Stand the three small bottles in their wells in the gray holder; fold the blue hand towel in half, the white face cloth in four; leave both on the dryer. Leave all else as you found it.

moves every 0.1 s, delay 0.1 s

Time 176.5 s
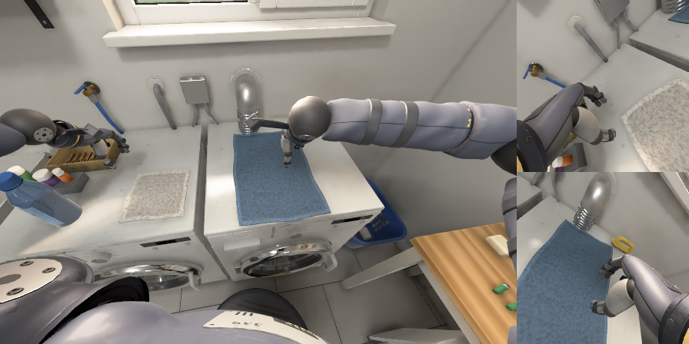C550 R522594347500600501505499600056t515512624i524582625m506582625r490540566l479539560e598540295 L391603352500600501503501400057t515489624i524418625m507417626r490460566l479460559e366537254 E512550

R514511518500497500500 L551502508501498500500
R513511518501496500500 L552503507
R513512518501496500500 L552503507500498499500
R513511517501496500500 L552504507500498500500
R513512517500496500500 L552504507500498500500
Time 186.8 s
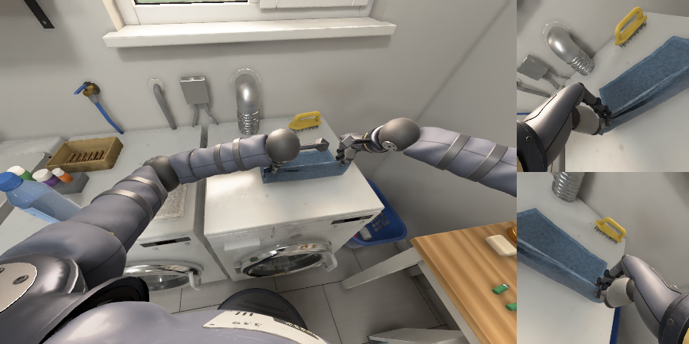C550 R571613354500600502486498599000t515534625i524548625m506548626r490543556l478542551e627552268 L513613345499600503515503401001t514466625i524451625m506449626r490457556l478458551e439589319 E512550

R504525473 L502526472500500501500
R503526472 L503526472
R503525472 L503525473e502515492
R503520477 L502520477e500508496
R502515483 L501515482e500504498
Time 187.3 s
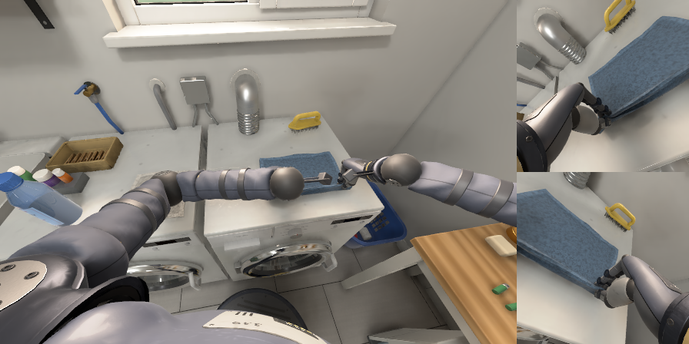C550 R573625340500600503485498599000t515534625i524548625m506548626r490543556l478542551e631557259 L515625332499600503515503401001t514466625i524451625m506449626r490457556l478458551e441596315 E512550

R501508490 L500509490e500502499
L499504496
hold
hold
R500501498t505539481 L499502497t506460480e498498501
R501501496t503529488i496491496m499490493r500499502l500499501 L499501496t504470487i496511495m499510493r500501502l500501501e499495503
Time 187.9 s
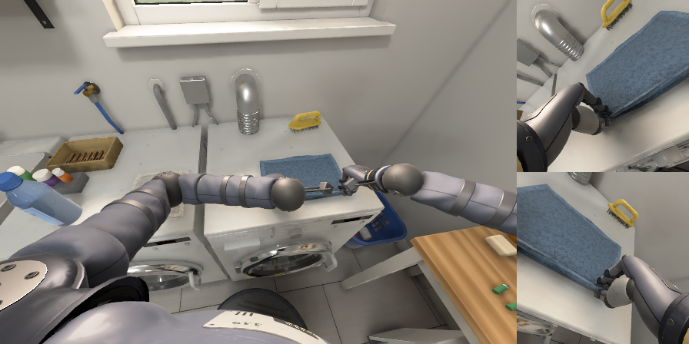C550 R573627338500600502485498599000t515534625i524548625m506548626r490543556l478542551e632558257 L515627329499600503515503401001t514466625i524451625m506449626r490457556l478458551e441596315 E512550

R501501495t501510496i500507501m500506498r500499504l501498505 L499500495t502490496i500494501m500496498r500501504l501501503e499492505
R500499494t500495499i501516500m501516499r500498508l501497506 L499499495t501505499i501486500m501486500r501503507l501503506e499491506
R496491494500501500500t500492500i500516500m501517500r500499505l500499505 L496493495499501500500t502508499i501484500m502486500r500502508l501502507e496487507
R489483494500502501500t500489501i499516499m501515501 L491485498499504499500t501511500i500483499m502487500e489482509
R475479498500504502500t500494501i499507500m500506501r500500502l500500502 L482479507500507498500t500506500i500493499m501495500e472471512
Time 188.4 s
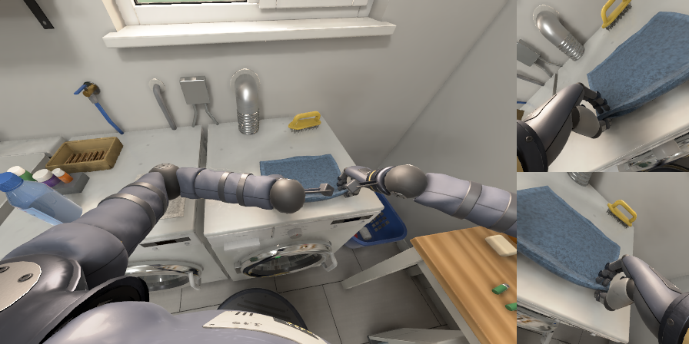C550 R572623335500600503487497599023t515528624i524565625m506566625r490541563l478539557e633557256 L513623327499600502512503401023t515472624i524433626m506434625r490460565l479461558e439589319 E512550

R462479503500506502500t500499500i500501500m500501500l501499502 L473478515500510498500t500501500i500500499m500499500l500500501e457468508
R455481508500506502500m500498500r500500502l501500502 L467481523499512497500i500503500m499502500r500500501e446471499
R453485511500506503500r500500502 L465485527498513497500
R453487512500507503500 L465486528499513497500
R454488513500507502500 L465488528499513497500e446488477
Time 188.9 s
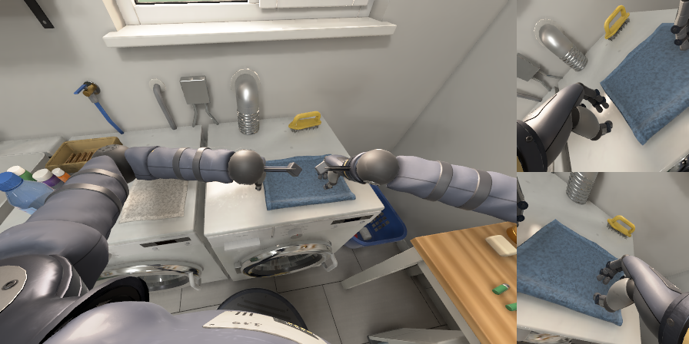C550 R549614339495600503499497600024t515527624i524567625m506567625r490541565l479539559e622556274 L497614339504600501490501400025t515473624i524433625m506433625r490460566l478461559e412575317 E512550

R454489514500507502500 L464489529499512497500
R453490514501506503500 L464490530500512497500
R453491514501506503500 L465491530500512497500
R454492514500507502500 L465492530499512497500
R454492515500507502500 L465492531499512497500
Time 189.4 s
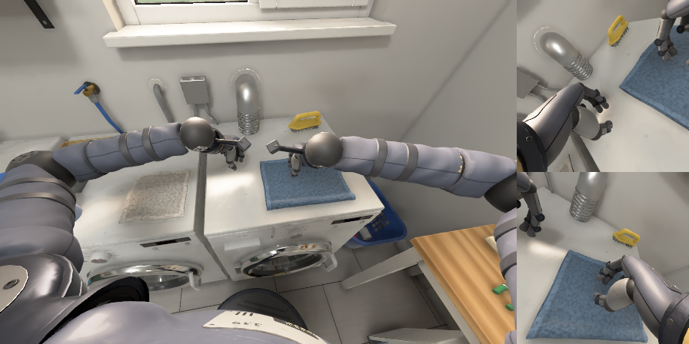C550 R523608346491600504512497599024t515527624i524567625m506566625r490541566l479539559e601556293 L477608355509600498467501405025t515473624i524433625m506434625r490460566l478461559e389568303 E512550

R454493515501506503500 L466493531500512498500
R458494513501506503500 L470494527500511498500
R464495511500505502500 L475495523500509498500
R472495509500504502500 L480496518500507498500
R479497507501503501500 L484496514500506499500
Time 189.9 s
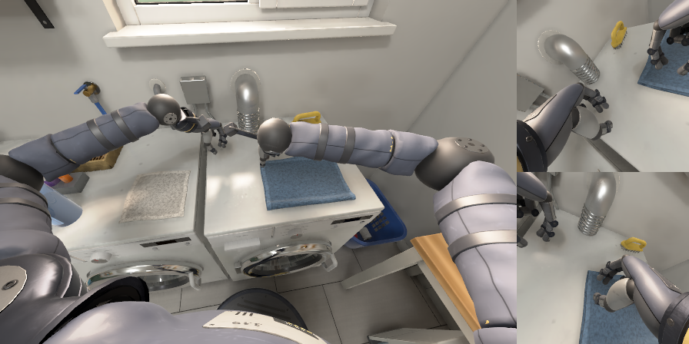C550 R502605353487599505523498597024t515527624i524567625m506566625r490541566l479539559e580556303 L462605368513599495451502413025t515473624i524433625m506434625r490460566l478461559e383564297 E512550

R488498504 L491498507
hold
R501500500500500501500
R501500500
hold
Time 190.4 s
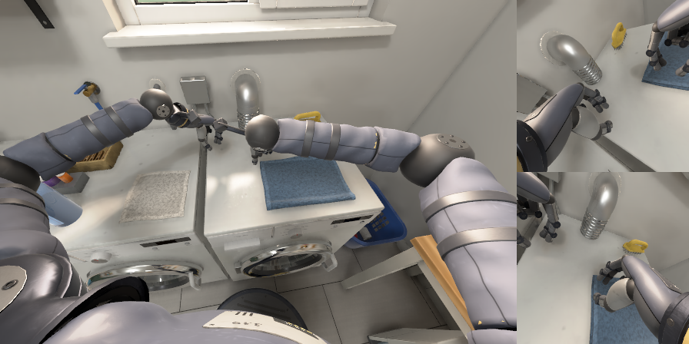C550 R498605354487599506524497597024t515527624i524567625m506566625r490541566l479539559e577556304 L460605370513599494448502414025t515473624i524433625m506434625r490460566l478461559e383564297 E512550

hold
L500501500
hold
hold
hold
hold
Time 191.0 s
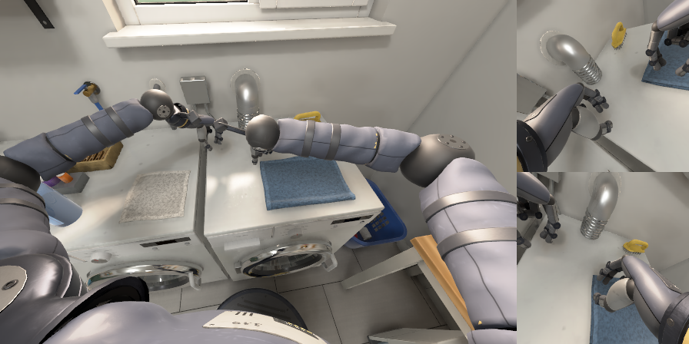C550 R498605354487599506524497597024t515527624i524567625m506566625r490541566l479539559e577556304 L460605370513599494448502414025t515473624i524433625m506434625r490460566l478461559e383564297 E512550

B500500503
B500500513
B500500528
R498500500 L498500500 B500500543
B500500555
R497500499 L497500499 B500500564
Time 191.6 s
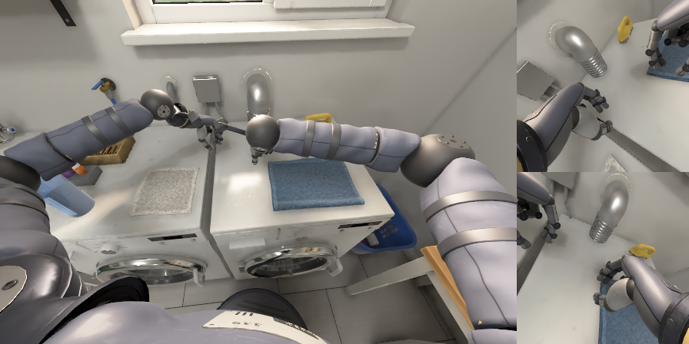C550 R498605354486599506524497597024t515527624i524567625m506566625r490541566l479539559e574556306 L459605370513599494448502414025t515473624i524433625m506434625r490460566l478461559e381564294 E512550

B500500570
B500500572
B500500571
B500500567
B500500560
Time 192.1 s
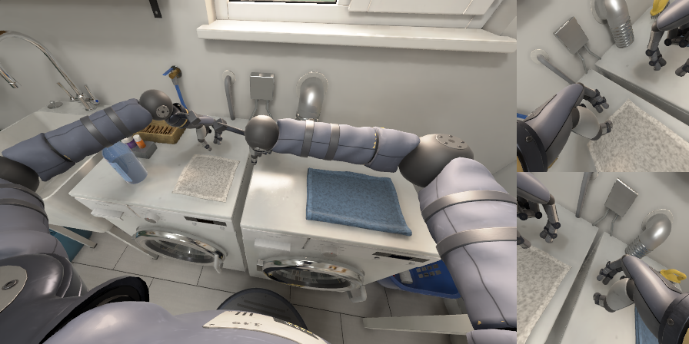C550 R498605354487599506524497597024t515527624i524567625m506566625r490541566l479539559e574556306 L459605370513599494448502414025t515473624i524433625m506434625r490460566l478461559e381564294 E512550

L501500500 B500500550
B500500538
R502500500 L502500500 B500500524
B500500510
R503500500 L503500500
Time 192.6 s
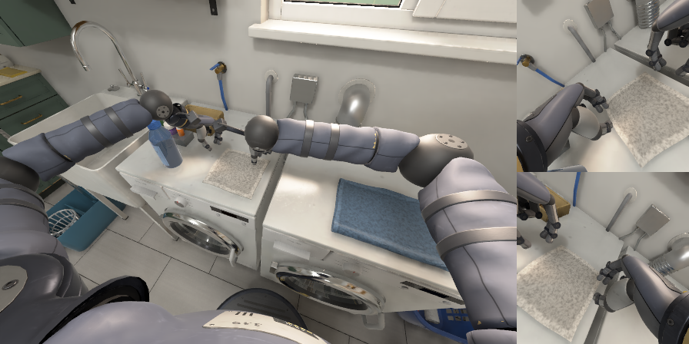C550 R498605354487599506524497597024t515527624i524567625m506566625r490541566l479539559e577556304 L460605370513599495448502414025t515473624i524433625m506434625r490460566l478461559e383564297 E512550

hold
hold
hold
hold
R501510500t500491500i500509500m500509500 L501510501t500510500i500491500m500490500
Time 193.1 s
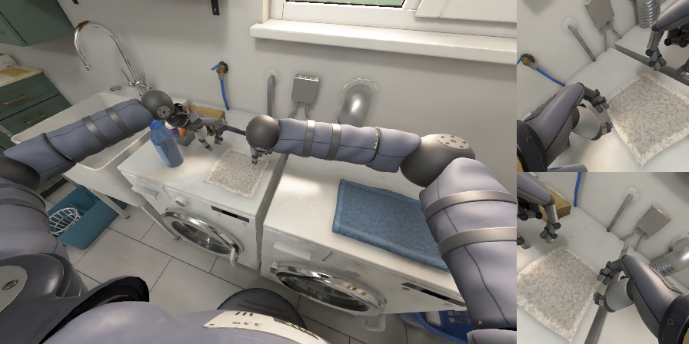C550 R498605354487599506524497597024t515527624i524567625m506566625r490541566l479539559e577556304 L460605370513599494448502414025t515473624i524433625m506434625r490460566l478461559e383564297 E512550

R502522501t500489500i500511500m500511500 L503522501t500511500i500490500m500489500
R502534502 L505533502i500491500
R502539503 L504538503
R501536502 L503536502501501499500
R500529501500501500500 L502529500
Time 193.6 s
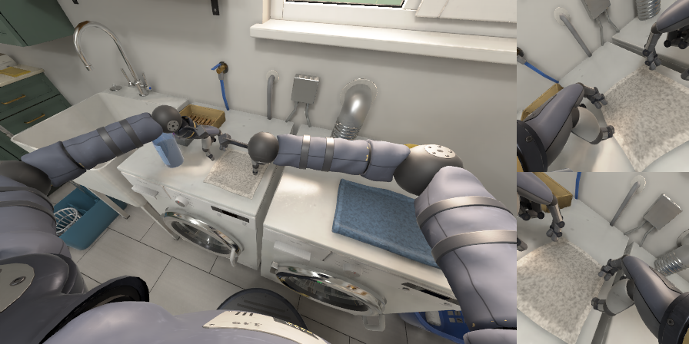C550 R499620355487599506524498597046t515517624i524577625m506577625r490541566l479539559e577564303 L462620371513599494448502415046t515483624i524423625m506423625r490460566l478461559e385570297 E512550

R500522499 L500522500500500500500
R500515499 L500515500
R500509500 L501508500
hold
Lt500500501
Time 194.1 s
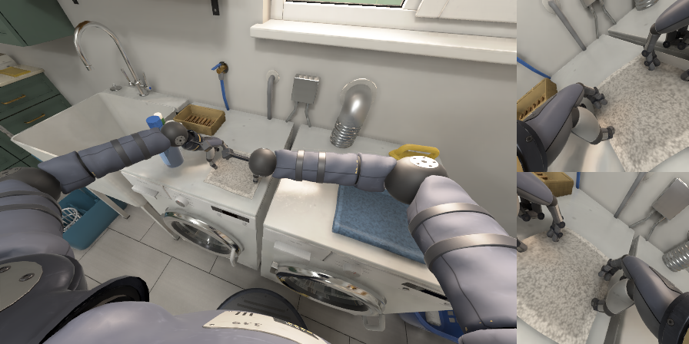C550 R499628355487599506525497597046t515516624i524577625m506577625r490541566l479539559e575568303 L462628372513599495447503415046t515484624i524423625m506423625r490460566l478461559e386573298 E512550

Lm501500501
hold
R500503500 L500503500
Rt501500501
Lm500499500
Rm500501501
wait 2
Rt500505500i500495500m500495500 L500504500t500495500i500505500m499505500
hold
Rt500506500i500495500m500495500 Lt500495500i500505500m500505500
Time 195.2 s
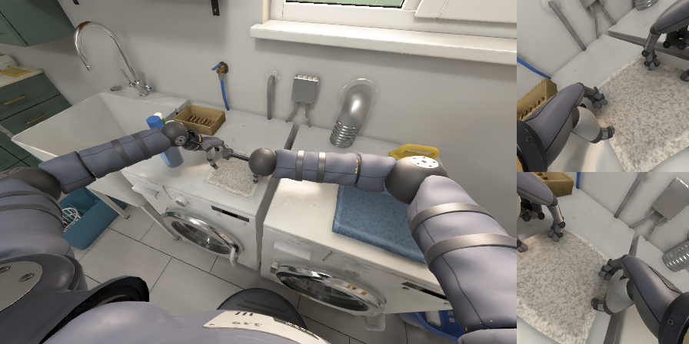C550 R499628355487599506524497597043t515518625i524575625m507576625r490541566l479539559e576568303 L462628372513599495448503415043t515483625i524425625m506425625r490460566l478461559e386573298 E512550

R500504501t500505500i500495500m500495500 Lt500495500i500505500m500505500
Rt500506499i500495500m500495500 Lt500494500i500505500m500505500
Rt500506499i500495500m500495500 L500505500i500505500m500505500
Rt500506500i500495500m500495500 Lt500494499i500505500m500505500
R500504500i500495500m500495500 Lt500493499i500505500m500505500
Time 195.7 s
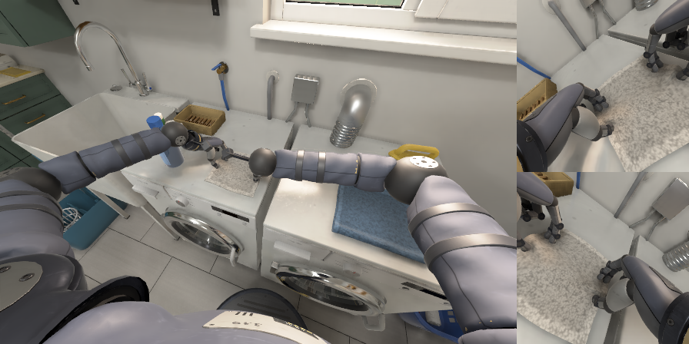C550 R499628356487599506525497597029t515524624i524568625m507568625r490541566l479539559e575568303 L462628372513599495447503415031t515478625i524433625m506432625r490460566l478461559e386573298 E512550

Rt500504500i500495500m500496500 Li500505500m500505500
R500505501t500505500i500495500m500496501 Li500505500m500505500
Rt500506500i500495500m500496501 Lt500496500i500506500m500504500
R500504501i500494500m500496501 Li500506500m500504500
Rt499506500i500494500m500495500 Lt500496500i500506499m500504500
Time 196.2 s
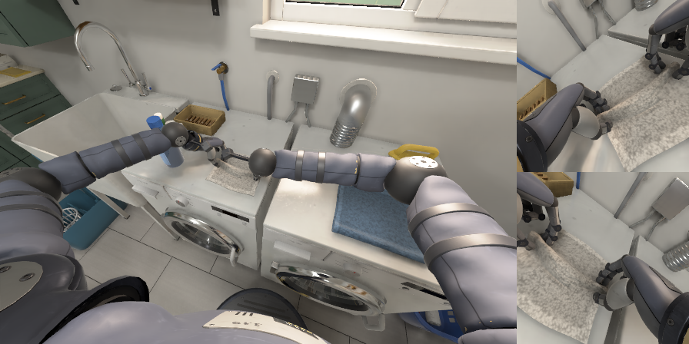C550 R499628356487599506525497597016t516530625i524560626m507562625r490541566l479539559e575568303 L462628372514599495447503415017t516471624i524441626m506439625r490460566l478461559e386573298 E512550

Rt499506500i500494500m500495500 Lt499496500i500506499m500504500
Rt499506500i500494500m500495500 L499505501t499496500i500506500m500504501
Rt499506499i499494499m500495500 Lt499496500m500504500
Rt500507499i499493499m500495500 Lt499496500i499505500m500504500
R501505500t499503499i499494498m499495500 Lt499495500i499506499m500505500
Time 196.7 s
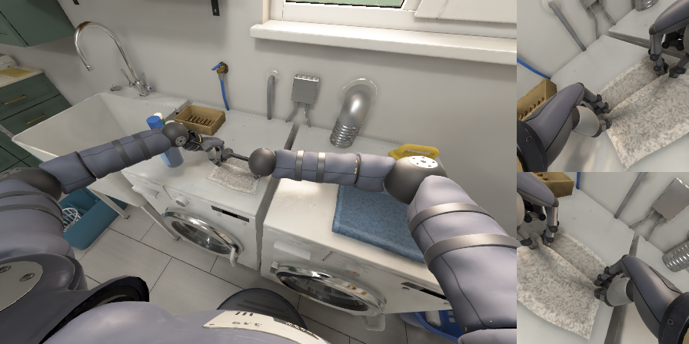C550 R499628356487599506524497597004t516535625i524553626m507555625r490541566l479539559e575568303 L462628372514599495447503415006t516467624i524448626m506445625r490460566l478461559e386573298 E512550

Rm499495500 Lt499494500
Rt500511497i498495498m499496498 L499505500t499499499m500505500
Rt502525491i496489496m499491495r500500498l500500498 Lm500506500
Rt504537482i494483492m499486491r500500497 L498505500t500494498i499502499m499502499
Rt505539480i494481491m498484490l501500497 Lt501480494i497507497m499506496r500500498l501500499
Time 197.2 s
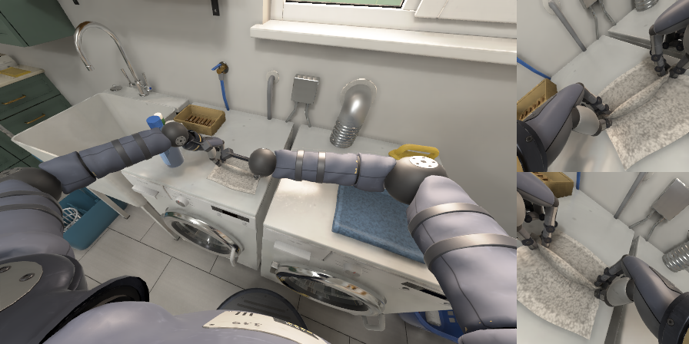C550 R499628356487599506524497597001t515536625i524551626m506552625r490541565l479539558e575568303 L462628372514599495447503415004t515469625i524451625m507450626r490460566l478461559e386573298 E512550

Rr500500497 Lt503467487i495513494m498511492r500500497l501500497
Rm500484491r500500497l501501498 Lt505460481i494518491m498516490
Rl500500498 Lt505461481i495519491r500500497
R500505501r500500497l500500498 Lr500500497l501499497
Rl500500498
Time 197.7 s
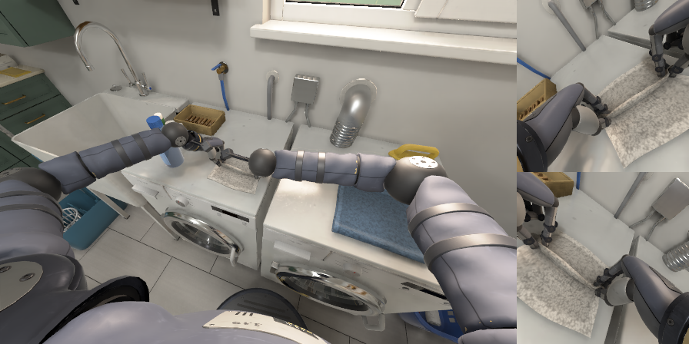C550 R499628356486599506524497597000t515538625i526550626m506552625r490540561l479540555e575568303 L462628372514599495447503415001t515465625i524449626m507448625r490460563l479461556e386573298 E512550

Rr500501497l500501498 Lr500500497
Rl500501498 Lm498517490r500499497l500500498
Rl500501498 Ll500500498
R502500503r499501498 L500499503r500499497
R505490507l500501499 L502489508t504462481l500499498
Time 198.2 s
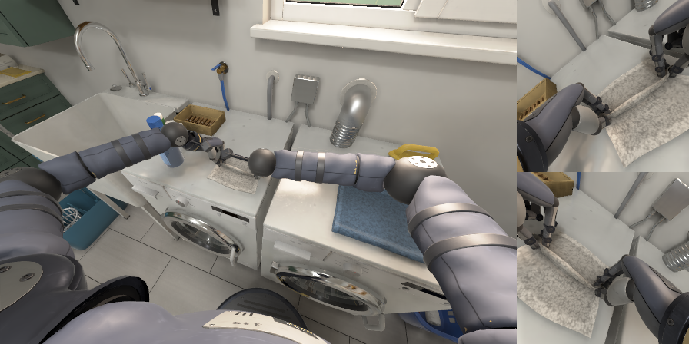C550 R499628356487599506524497597000t515538625i525550626m506552625r490541557l478541552e575568303 L462628372514599495447503415000t516464625i524450626m505450625r490459558l479460553e386573298 E512550

R507477513500500499500r499501499 L504477514r500499498
R509465517r500501499 L507465518
R510461518 L507460519r500498499l500499499
R510461519r500501500 L507460519
R508467517499500500500 L506467516500500501500l500499500
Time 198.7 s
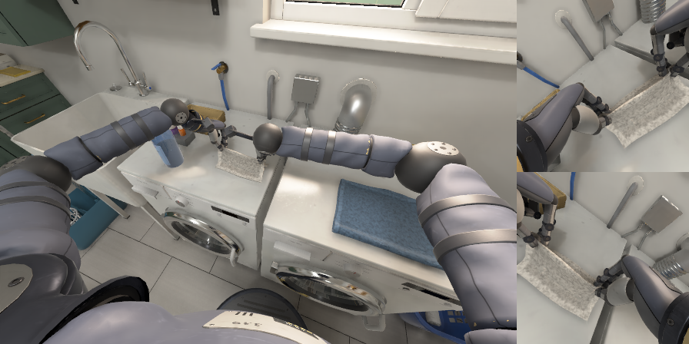C550 R503611364487599506524497597000t515538625i525550626m506552625r490543556l478542551e577558304 L466610381514599495448503415000t517464625i525449626m505450624r490458556l478459551e391569305 E512550

R506475512 L504475513
R504485507 L502485508
L500494503
R501499500
hold
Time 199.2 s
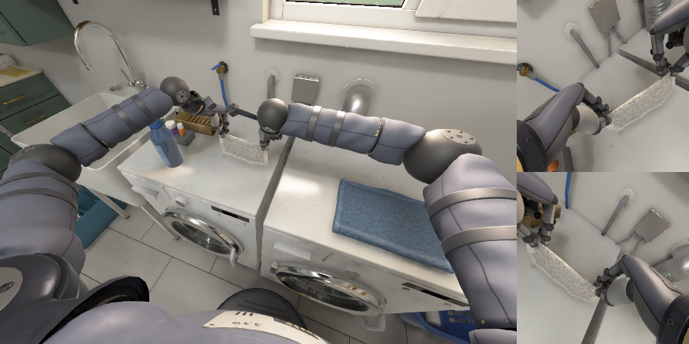C550 R505603368487599505524498597000t515538625i525550626m506552625r490543556l478542551e577553304 L467603384513599494447502415000t517464625i525449626m505450624r490457556l478458551e394567308 E512550

L499501500
hold
R500506497 L498506497
R498515492 L496515493
R495522486 L493521487
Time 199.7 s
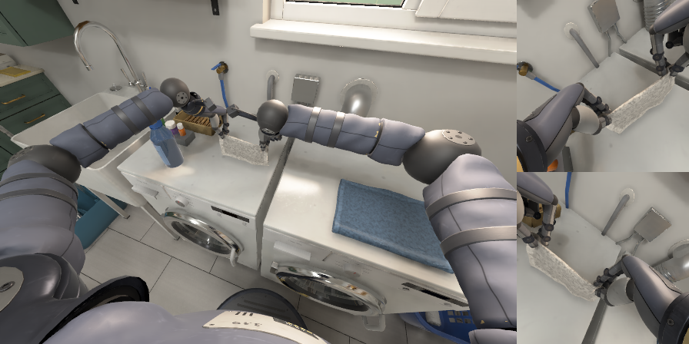C550 R504606367487599505524498597000t515538625i525550626m506552625r490543556l478542551e577555304 L467606383513599495447502415000t517464625i525449626m505450624r490457556l478458551e393567307 E512550

R493524482 L491525482
R492524478 L489525479e483501483
R491523476 L488523476
R490523474 L488521475
R490522473e496516499 L488522474
